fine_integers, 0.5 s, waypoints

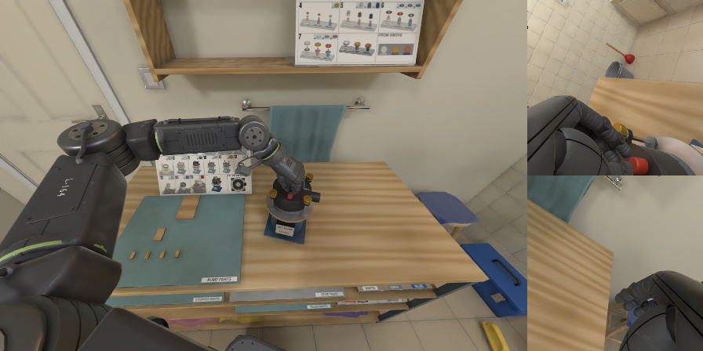R 419 -385 383, 0 0 -100, 100 0 0, 81, tips 13 -10 103, 18 89 104, 3 90 105, -11 90 102, -24 88 86. L 486 60 249, 24 -3 -97, 11 99 0, 1, tips 13 -33 104, 20 -47 105, 5 -46 105, -9 -34 55, -18 -33 50. Base. Head 18 42. Camera 133 25 616, 71 23 -67, 31 -95 0
41884,-38468,38260,-22187,-22208,8,8060,1253,-1035,10329,1775,8899,10427,330,8962,10528,-1055,8990,10218,-2366,8784,8576,48624,5975,24912,1622,28984,-193,115,1278,-3263,10415,1978,-4676,10529,541,-4600,10525,-886,-3366,5542,-1794,-3283,4999,0,0,0,3131,7314

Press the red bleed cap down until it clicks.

41886,-38462,38261,-22196,-22217,6,8060,1252,-1034,10330,1776,8898,10428,330,8961,10529,-1056,8989,10218,-2366,8784,8577,49294,6343,24890,1624,28985,-193,176,1289,-3257,10443,1994,-4645,10550,565,-4638,10574,-791,-3364,5559,-1737,-3292,5026,0,3,0,3128,7315
